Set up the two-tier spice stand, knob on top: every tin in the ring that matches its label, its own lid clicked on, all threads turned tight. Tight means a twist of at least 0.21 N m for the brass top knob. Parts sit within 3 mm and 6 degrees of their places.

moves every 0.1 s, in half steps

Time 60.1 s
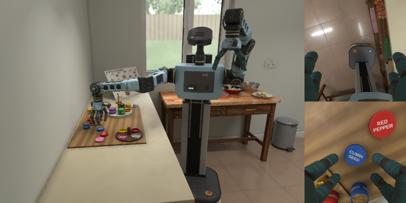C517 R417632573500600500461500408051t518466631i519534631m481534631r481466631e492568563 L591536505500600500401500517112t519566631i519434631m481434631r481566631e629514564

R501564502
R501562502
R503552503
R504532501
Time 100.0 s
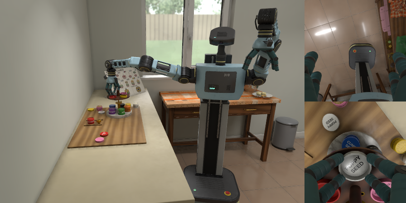C517 R426607656502600500562498579033t519476629i519525631m481523631r481476631e492546619 L626536503500600500401500516112t519566631i519434631m481434631r481566631e664514562

R502512501i502448459m502449458r502552459
R502512501i502448459m502449458r502552459
R503512503i502448459m502449458r502552459
R503512503i502448459m502449458r502552459
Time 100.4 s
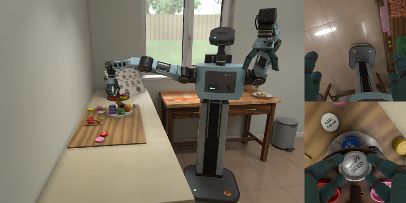C517 R425610656502600500561499579033t519475630i519525631m481523631r481476631e491547619 L626536503500600500401500516112t519566631i519434631m481434631r481566631e664514562

R503512503i502448459m502449458r502552459
R502512501i502448459m502449458r502552459
R502512501i502448459m502449458r502552459
R502512501i502448459m502449458r502552459
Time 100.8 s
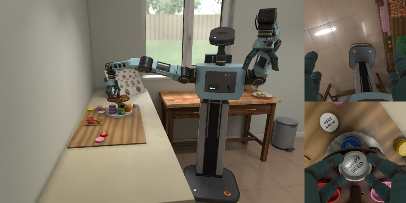C517 R425612656502600500561499579033t519475630i519525631m481523631r481476631e491548619 L626536503500600500401500516112t519566631i519434631m481434631r481566631e664514562

R503514503i502448459m502449458r502552459
R503514503i502448459m502449458r502552459
R503514503i502448459m502449458r502552459
R502512501i502448459m502449458r502552459
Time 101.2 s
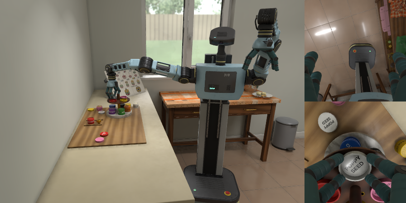C517 R426615656502600500561499579033t519475630i519525631m481523631r481476631e491549619 L626536503500600500401500516112t519566631i519434631m481434631r481566631e664514562

R502512501i502448459m502449458r502552459
R502512501i502448459m502449458r502552459
R502512501i502448459m502449458r502552459
R501512502i502448458m502449457r502552458
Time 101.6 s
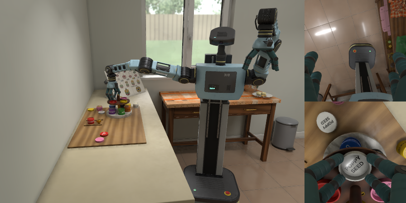C517 R425617656502600500561499579033t519475630i519525631m481523631r481476631e491549619 L626536503500600500401500516112t519566631i519434631m481434631r481566631e664514562

R501510502i502448458m502449457r502552458
Ri502448458m502449457r502552458
Ri502448458m502449457r502552458
Ri502448458m502449457r502552458
Ri502448458m502449457r502552458
Ri502448458m502449457r502552458
R502500501500500500500t499529489i502456473m502456472r502544473
Rt500510497i501483494m501483494r501517494
Rt500499500i500501500m500501500r500499500
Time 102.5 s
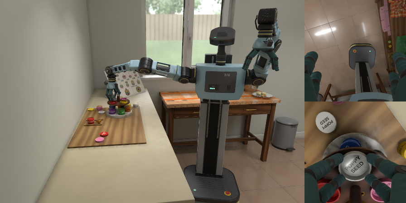C517 R425618656502600500561499579035t520475630i519526631m481524631r481475631e491550620 L626536503500600500401500516112t519566631i519434631m481434631r481566631e664514562

Rt500497500i500503500m500503500r500497500
Rt500495500i500504500m500504500r500495500
Rt499492501i500507500m500508500r500492500
R503500503t499492501i500507500m500509500r500491500
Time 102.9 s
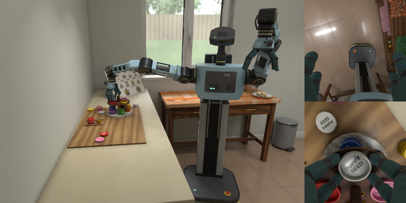C517 R425618656502600500561499579046t519469630i519531631m481530631r481470631e491550620 L626536503500600500401500516112t519566631i519434631m481434631r481566631e664514562

Ri500506500m500506500r500492500
R503498503t499496501i500502500m500502500r500497500
R501482502499502502500t500497501r500500501
R499462504501506504500i500499500
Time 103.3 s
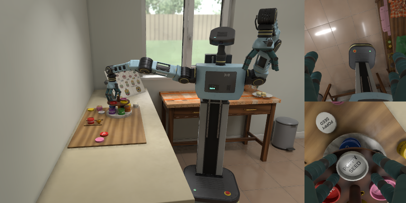C517 R425617656502600500562499579055t518463631i519534631m481534631r481465631e491550619 L626536503500600500401500516112t519566631i519434631m481434631r481566631e664514562

R490432512501520504500t500502500
R483414516499540502500r500501500
R477424491499568502500t500503500
R475450457500590500500
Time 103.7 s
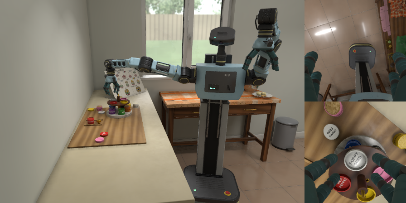C517 R422605656500600500580500561052t518466631i519534631m481534631r481466631e491548622 L626536504500600500401500516112t519566631i519434631m481434631r481566631e664514562

R479476427500608500500
R489490409500616500500
R497494403500620500500
R502496401498622499500
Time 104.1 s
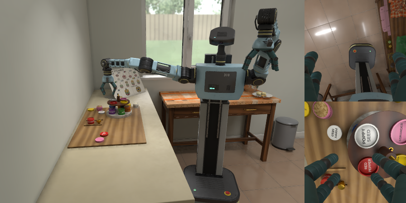C517 R419603642500600501600500501052t518466631i519534631m481534631r481466631e491548616 L626536503500600500401500516112t519566631i519434631m481434631r481566631e664514562

R503498403498622499500
R503500403498622499500
R501500402498620499500
R498506408500618500500
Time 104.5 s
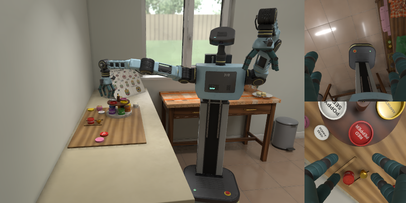C517 R419603626500600500578500438052t518466631i519534631m481534631r481466631e493549606 L626536503500600500401500516112t519566631i519434631m481434631r481566631e664514562

R491526437500604500500
R486548471499586502500
R486558498498560501500
R491556508498536501500
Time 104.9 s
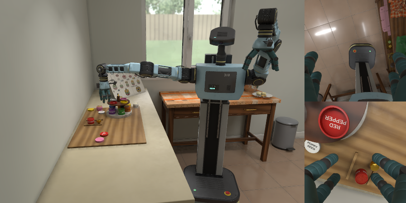C517 R417611620500600501542500409052t518466631i519534631m481534631r481466631e492553605 L626536503500600500401500516112t519566631i519434631m481434631r481566631e664514562

R496538507
R501518504
hold
hold
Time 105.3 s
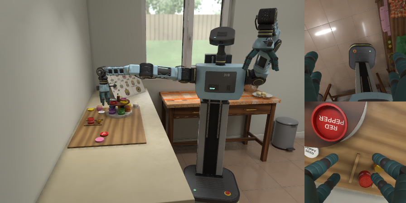C517 R416614620500600500538500408052t518466631i519534631m481534631r481466631e492556606 L626536503500600500401500516112t519566631i519434631m481434631r481566631e664514562

hold
hold
B498498500
B492491500
B484481500
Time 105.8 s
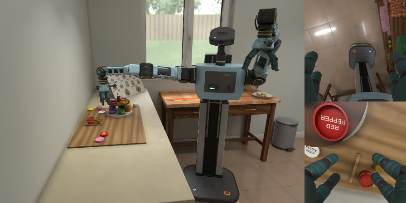C517 R416614621499600501538501408052t518466631i519534631m481534631r481466631e490556607 L626537504500600500401500516112t519566631i519434631m481434631r481566631e663514563

B476471500
B469463500
B464458500
B461454500
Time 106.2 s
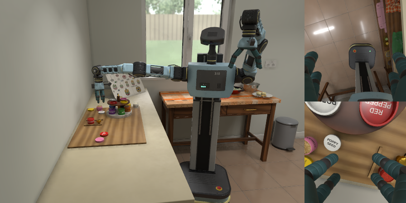C517 R402615637500600500538500408052t518466631i519534631m481534631r481466631e477556623 L612536520500600500401500516112t519566631i519434631m481434631r481566631e650514579

B460453500
B461453500
B463456500
B467461500
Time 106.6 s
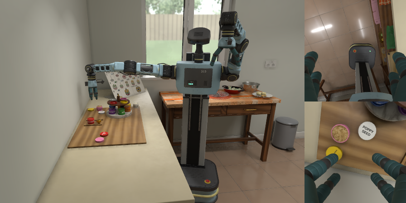C517 R384615658500600500538500408052t518466631i519534631m481534631r481466631e460556642 L595536541500600500401500516112t519566631i519434631m481434631r481566631e633514599

B473468500
B480477500
B488486500
hold
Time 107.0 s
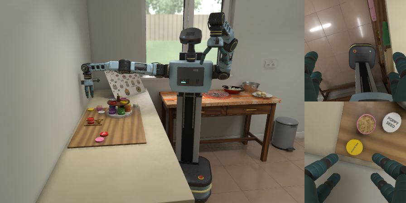C517 R375615669500600500538500408052t518466631i519534631m481534631r481466631e451555653 L585536552500600500401501516112t519566631i519434631m481434631r481566631e624514609

hold
hold
hold
hold
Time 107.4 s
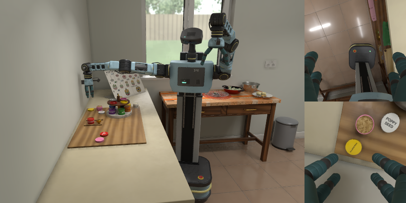C517 R376614668500600500538501408052t518466631i519534631m481534631r481466631e451556653 L586536550500600500401500516112t519566631i519434631m481434631r481566631e623514609

hold
hold
hold
R504508501
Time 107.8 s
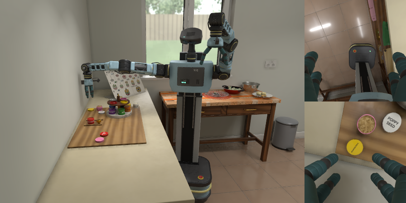C517 R375615668500600500538500408052t518466631i519534631m481534631r481466631e451556653 L585536551500600500401500516112t519566631i519434631m481434631r481566631e623514610

R501522504
R498542508
R498556508
R501564504
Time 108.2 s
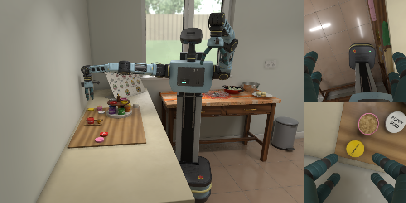C517 R375620669500600500538500408052t518466631i519534631m481534631r481466631e450559654 L585536551500600500401500516112t519566631i519434631m481434631r481566631e623514610

R501566502
R504566501
R503568503 L503500503
R504568501
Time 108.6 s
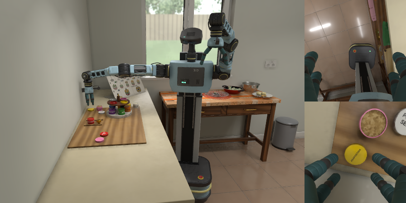C517 R375632669500600500538500408052t518466631i519534631m481534631r481466631e449564655 L586536551500600500401500516112t519566631i519434631m481434631r481566631e623514610

R503566503
R504556501
R504544501
R504526501
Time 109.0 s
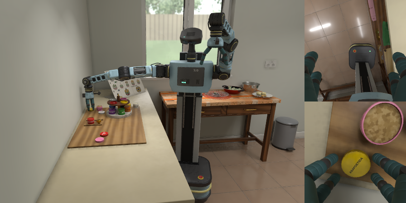C517 R375642669500600500538500408052t518466631i519534631m481534631r481466631e449569657 L585536551500600500401500516112t519566631i519434631m481434631r481566631e623514610

hold
hold
hold
hold
Rt500506500i500494500m500494500r500506500
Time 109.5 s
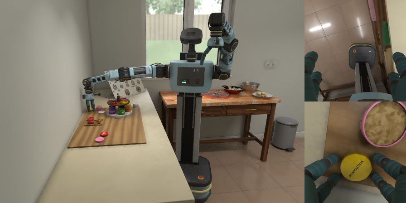C517 R375644669500600500538500408051t518466631i519534631m481534631r481466631e449571658 L586536551500600500401500516112t519566631i519434631m481434631r481566631e623514610

Rt500512500i500488500m500488500r500512500
Rt500512500i500488500m500488500r500512500
Rt500513500i500488500m500488500r500512500
Rt500508498i500489497m500489497r500511497
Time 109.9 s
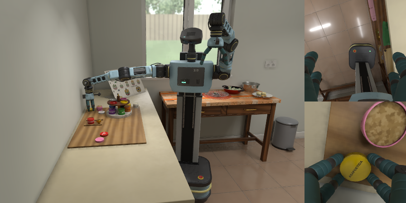C517 R375643669500600500538501408035t518475632i519526632m481526632r481474632e449570658 L586536551500600500401500516112t519566631i519434631m481434631r481566631e623514610

Rt500523490i500466484m500466484r500534484
Rt500535479i500450465m500449465r500550464
Rt500538476i500447458m500447458r500552457
R502496501t499536478r500551458
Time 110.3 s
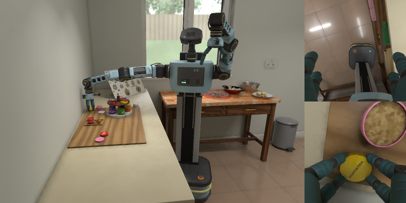C517 R375644669500600500538500408028t520480629i519524631m481524631r481478630e449571658 L585536551500600500401500516112t519566631i519434631m481434631r481566631e623514610

R502478501t498534480i500448459m500448459r500550460
R504454501
R511416505
R523390515
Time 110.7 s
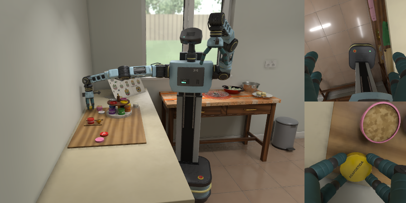C517 R375638669500600500538500408028t521480629i519524631m481524631r481479630e449567656 L585536551500600500401500516112t519566631i519434631m481434631r481566631e623514610

R548392537500498500500
R576412560500496500500
R605444584500494500500
R627470599501492498500
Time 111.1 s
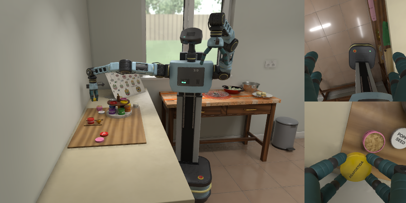C517 R384623677499600500540500408028t521480629i519524631m481524631r481479630e454554646 L586536551500600500401500516112t519566631i519434631m481434631r481566631e623514610

R641488609501492498500
R646496613501492498500
R650498614502492499500
R651498612502492499500
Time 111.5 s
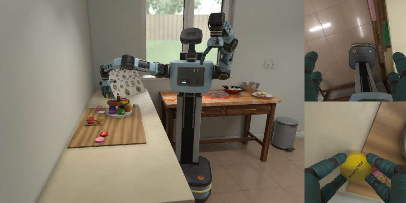C517 R407622694499600499544500410028t521480629i519524631m481524631r481479630e458546641 L585536551500600500401500516112t519566631i519434631m481434631r481566631e623514610

R651500612501492496500
R649500612501492496500t497533481i501448458m501448459r501550460
R643500610501492496500
R633500601501492498500
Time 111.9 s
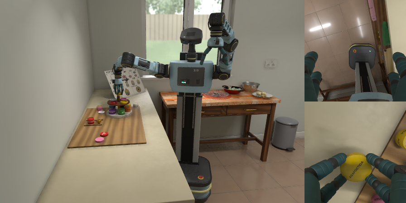C517 R430622712499600499548500412028t520480629i519524631m481524631r481479630e458542645 L586536551500600500401500516112t519566631i519434631m481434631r481566631e623514610

R606500581
R577500558
R546500534502498499500
Ri501448458m501448458r501550460
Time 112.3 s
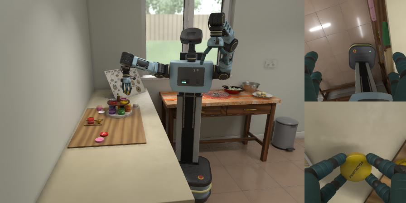C517 R444622722499600499550500413028t520480629i519524631m481524631r481479630e455543651 L586536551500600500401500516112t519566631i519434631m481434631r481566631e623514609

hold
hold
R504498501501500498500
hold
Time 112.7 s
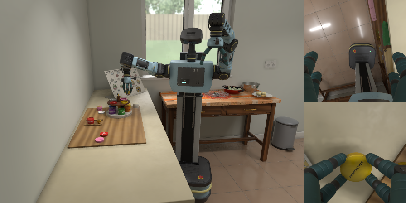C517 R445622723500600500550500414028t520480629i519524631m481524631r481479630e455543651 L585536551500600500401500516112t519566631i519434631m481434631r481566631e623514610

Rt498533482i501448458m501448458r501550460
Ri501448458m501448458r501550460
Ri501448458m501448458r501550460 B503501500
R501500502i501448458m501448458r501550460 B513503500
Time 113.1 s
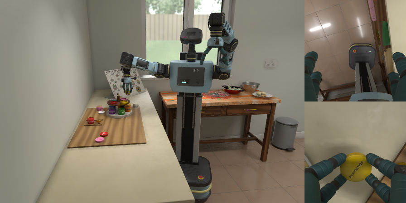C517 R445622723500600500550500414028t520480629i519524631m481524631r481479630e455543651 L586536551500600500401500516112t519566631i519434631m481434631r481566631e623514609

Ri501448458m501448458r501550460 B526507500
Ri501448457m501448458r501550460 B537510500
Ri501448457m501448458r501550460 B545512501
Ri501448457m501448458r502550460 B550513501
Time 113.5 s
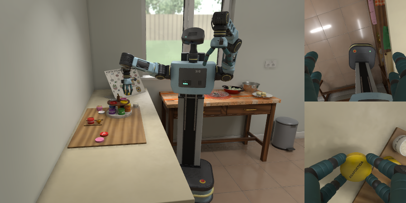C517 R447622708500600500550500414028t520480629i519524631m481524631r481478630e457543635 L587536536500600500401500516112t519566631i519434631m481434631r481566631e625514594

Ri501448457m502448458r502550460 B549513501
Ri502448457m502448458r502550460 B544512500
Ri502448457m502448458r502550460 B536509500
Ri502448457m502448458r502550460 B524506500
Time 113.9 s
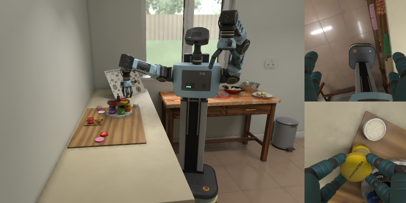C517 R449622686500600501550500414028t520480629i519524631m481524631r481478630e458543616 L589537515500600500401500516112t519566631i519434631m481434631r481566631e627514574

Ri502448457m502448458r502550460 B511503500
Ri502448457m502448457r502550460
Ri502448457m502448457r502550460
Ri502448457m502448457r502550460
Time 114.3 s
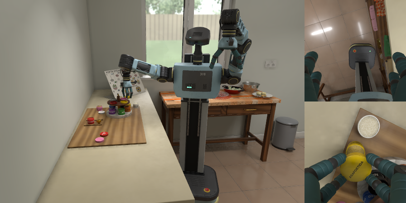C517 R449622685500600500550500414028t520479629i519524631m481524631r481478630e459543613 L589536514500600500401500516112t519566631i519434631m481434631r481566631e627513572

Ri502448457m502448458r502550460
Ri502448457m502448458r502550460
Rt498533483i502448457m502448458r502550460
Ri502448457m502448458r502550460
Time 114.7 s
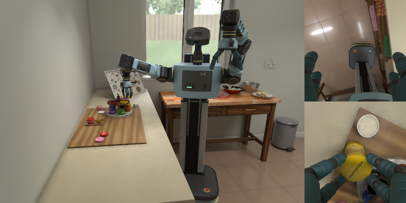C517 R449622684500600501551500414028t520479629i519524631m481524631r481478630e459543613 L590536512500600500401500516112t519566631i519434631m481434631r481566631e627514571

Ri502448457m502448458r502550460
Rt498533482i502448457m502448458r502550460
Ri502448457m502448458r502550460
Ri502448457m502448458r502550460
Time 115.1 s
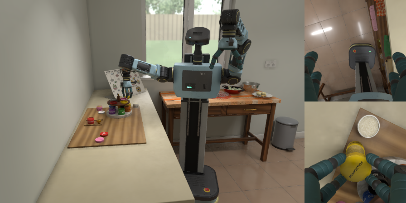C517 R449622684500600500550500414028t520479630i519524631m481523631r481478630e459543613 L589536513500600500401500516112t519566631i519434631m481434631r481566631e627514571

Ri502448456m502448457r502550460
Ri502448456m502448457r502550460
R501504502i502448456m502449457r502550460
R503514503i502449457m502449458r502550460
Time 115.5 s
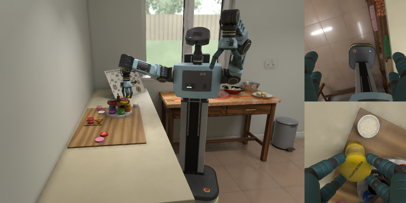C517 R449622684500600500550500414028t520479630i519523631m481523631r481478630e459543613 L589536513500600500401500516112t519566631i519434631m481434631r481566631e627514571

R503528503i502449457m502449458r502550460
R505544506i502449457m502449458r502550460
R503552505499500502500i502449457m502449458r502550460
R503550503t498533483i502449457m502449458r502550460
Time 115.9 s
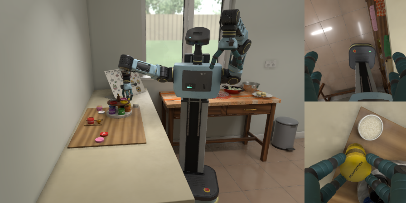C517 R449628685500600500551500414028t520479630i519523630m481523630r481478630e458544615 L589536513500600500401500516112t519566631i519434631m481434631r481566631e627514571

R504542501i502449457m502449458r502550460
R502530501i502449457m502449458r502550460
R502522501i502449457m502449458r502550460
R501518502i502449457m502449458r503550460
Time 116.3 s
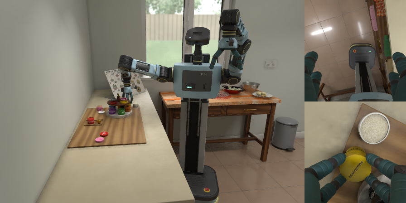C517 R449634685500600500551500414028t520479630i519523630m481523630r481478630e457545617 L589536513500600500401500516112t519566631i519434631m481434631r481566631e627514571

R501518502i502449457m502449458r503550460
R501520502i502449457m502449458r503550460
R501522502i502449457m502449458r503550460
R501522502i502449457m503449458r503550460
